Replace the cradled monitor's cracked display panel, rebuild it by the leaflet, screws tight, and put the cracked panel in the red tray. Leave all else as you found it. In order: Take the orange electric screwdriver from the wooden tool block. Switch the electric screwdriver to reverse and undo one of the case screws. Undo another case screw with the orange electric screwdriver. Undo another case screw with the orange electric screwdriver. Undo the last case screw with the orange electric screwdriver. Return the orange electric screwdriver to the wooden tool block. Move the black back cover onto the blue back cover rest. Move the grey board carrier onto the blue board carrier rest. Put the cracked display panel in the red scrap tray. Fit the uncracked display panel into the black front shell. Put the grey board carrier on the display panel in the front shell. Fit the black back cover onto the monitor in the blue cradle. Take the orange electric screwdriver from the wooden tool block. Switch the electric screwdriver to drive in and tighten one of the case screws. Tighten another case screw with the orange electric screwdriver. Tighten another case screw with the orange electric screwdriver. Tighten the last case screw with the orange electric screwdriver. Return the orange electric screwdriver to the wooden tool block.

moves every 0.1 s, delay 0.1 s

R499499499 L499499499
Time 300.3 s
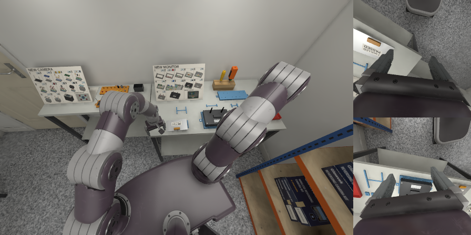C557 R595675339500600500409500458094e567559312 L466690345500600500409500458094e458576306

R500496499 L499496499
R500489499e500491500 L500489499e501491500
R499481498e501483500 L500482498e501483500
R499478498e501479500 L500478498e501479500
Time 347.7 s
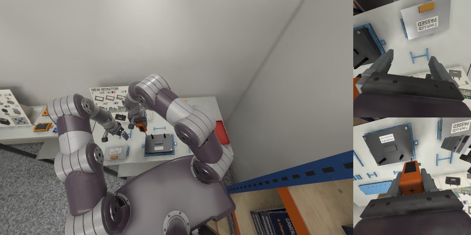C557 R443680350500600501400500492046e482573318 L404700340500600500406500534094e418582308

R501506499
hold
hold
hold
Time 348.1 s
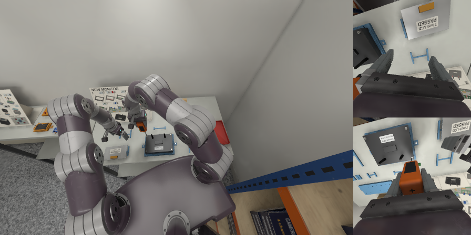C557 R443680350500600501400500492046e481573319 L404699340500600501406500534094e417582308

hold
hold
hold
hold
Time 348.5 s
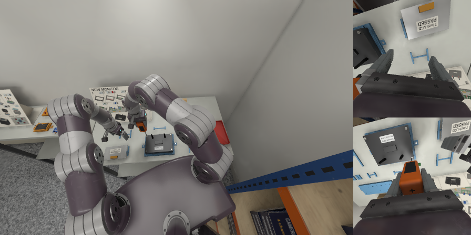C557 R443679350500600501400500492046e481573319 L404700341500600501406500534094e417582308

hold
hold
R502507499
hold
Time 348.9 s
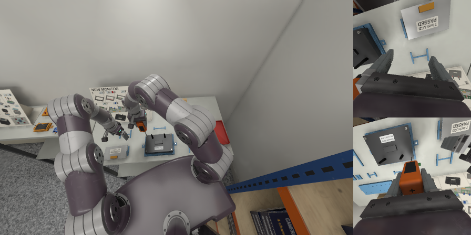C557 R443679350500600501400500492046e481573319 L404699341500600501406500534094e417582309

R501507499
R501507499
hold
hold
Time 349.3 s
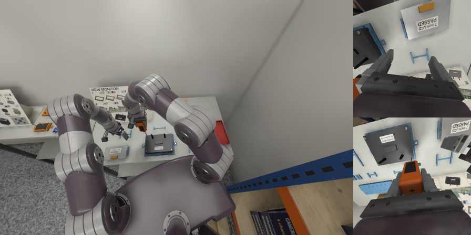C557 R443679351500600501400500492046e481573319 L404699341500600501406500534094e417582309

R502507499
hold
hold
hold
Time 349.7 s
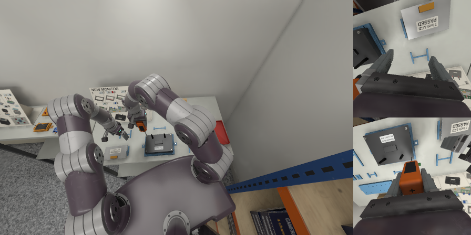C557 R443679351500600501400500492046e482573319 L404699341500600501406500534094e417582309

hold
hold
hold
hold
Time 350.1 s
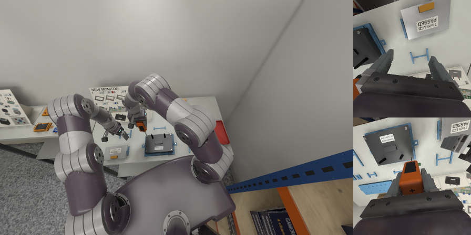C557 R443679351500600501400500492046e482573319 L404699341500600501406500534094e417582309

hold
hold
hold
hold
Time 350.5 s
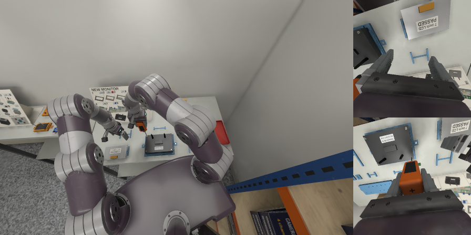C557 R443679351500600501400500492046e482573319 L404699341500600501406500534094e417582309

hold
hold
hold
hold
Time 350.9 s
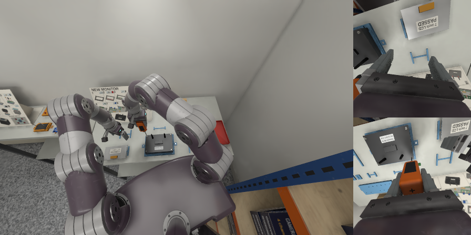C557 R443679351500600501400500492046e482573319 L404699341500600501406500534094e417582309

hold
hold
hold
hold
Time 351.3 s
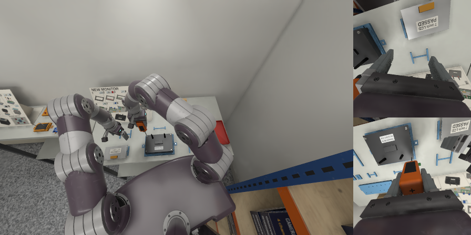C557 R443679351500600501400500492046e482573319 L404699341500600501406500534094e417582309

hold
hold
hold
hold
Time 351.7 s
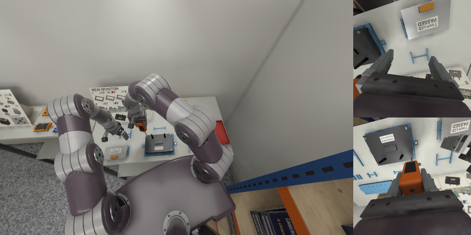C557 R443679351500600501400500492046e482573319 L404699341500600501406500534094e417582309

hold
hold
hold
hold
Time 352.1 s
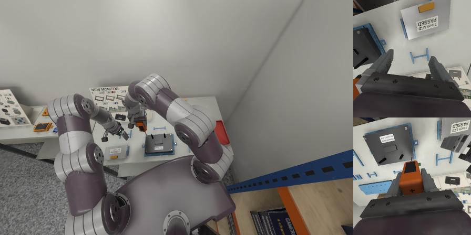C557 R443679351500600501400500492046e482573319 L404699341500600501406500534094e417582309

hold
hold
hold
hold
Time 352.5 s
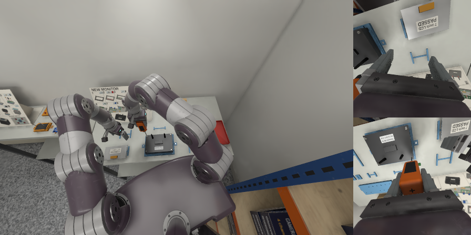C557 R443679351500600501400500492046e482573319 L404699341500600501406500534094e417582309

hold
hold
hold
hold
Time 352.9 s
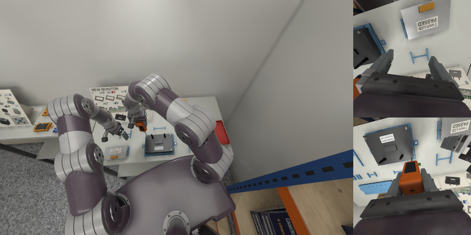C557 R443679351500600501400500492046e482573319 L404699341500600501406500534094e417582309

hold
hold
hold
hold
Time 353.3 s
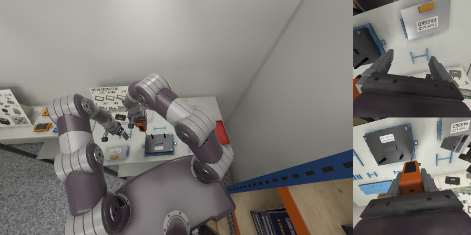C557 R443679351500600501400500492046e482573319 L404699341500600501406500534094e417582309

hold
hold
hold
hold
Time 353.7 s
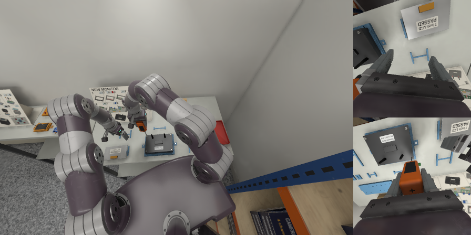C557 R443679351500600501400500492046e482573319 L404699341500600501406500534094e417582309

hold
hold
hold
hold
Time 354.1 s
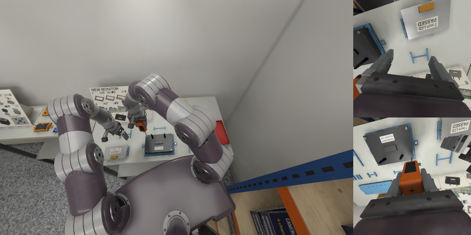C557 R443679351500600501400500492046e482573319 L404699341500600501406500534094e417582309

hold
hold
hold
hold
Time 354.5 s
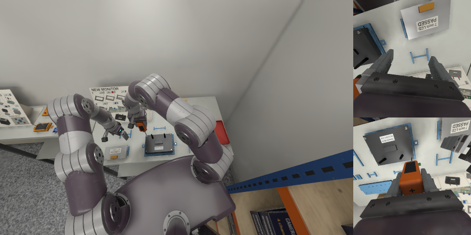C557 R443679351500600501400500492046e482573319 L404699341500600501406500534094e417582309

hold
hold
hold
hold
